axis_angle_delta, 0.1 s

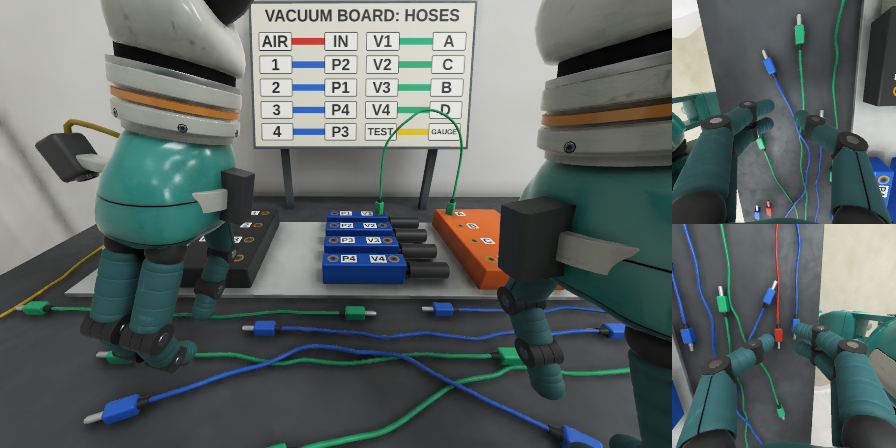R 269 -139 87, -14 -19 -97, -99 -2 14, 21, tips 0 -20 145, 12 19 146, -12 19 147. L 331 120 85, -9 22 -97, 98 -13 -12, 21, tips 0 20 145, 12 -19 147, -12 -19 147. Base. Head 0 29. Camera 199 0 247, 88 0 -48, 0 -100 0

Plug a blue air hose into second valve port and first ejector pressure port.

right position: 0.0 0.0 0.0; gripper: 2.1; thumb: 0.0 0.0 0.0; index: 0.0 0.0 0.0; middle: 0.0 0.0 0.0
left position: -0.7 1.7 -0.7; rotation: 0.93 0.35 -0.06 9.2; gripper: 2.1; thumb: 0.0 0.0 0.0; index: 0.0 0.0 0.0; middle: 0.0 0.0 0.0
base: 0.0 0.0 0.0
